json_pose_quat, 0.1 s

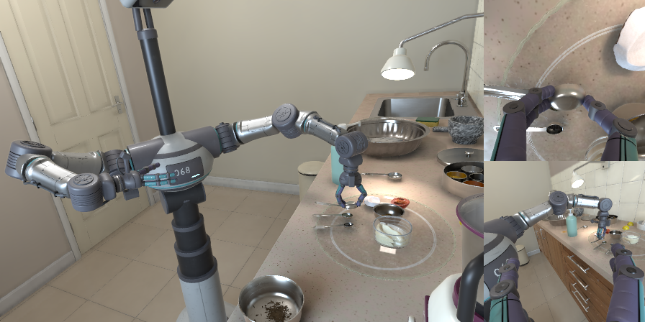R 294 -95 232, -15 99 -7, 99 14 -4, 83, tips 0 -50 96, 8 49 97, -8 49 97. L 422 357 41, -1 -1 -100, 63 77 -2, 27, tips 0 23 96, 8 -14 97, -8 -17 97. Camera 1018 -223 509, -85 39 -36, 45 88 -12
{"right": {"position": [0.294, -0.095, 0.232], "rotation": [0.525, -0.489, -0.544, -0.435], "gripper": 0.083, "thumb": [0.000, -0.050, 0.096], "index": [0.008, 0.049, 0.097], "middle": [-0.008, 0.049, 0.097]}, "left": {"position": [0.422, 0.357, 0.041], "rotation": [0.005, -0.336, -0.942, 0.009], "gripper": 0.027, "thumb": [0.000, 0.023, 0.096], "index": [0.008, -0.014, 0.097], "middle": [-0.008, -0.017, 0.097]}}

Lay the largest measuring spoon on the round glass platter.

{"left": {"position": [0.421, 0.377, 0.034], "rotation": [0.002, -0.332, -0.943, 0.006], "gripper": 0.012, "thumb": [0.000, 0.015, 0.094], "index": [0.008, -0.007, 0.095], "middle": [-0.008, -0.012, 0.096]}}
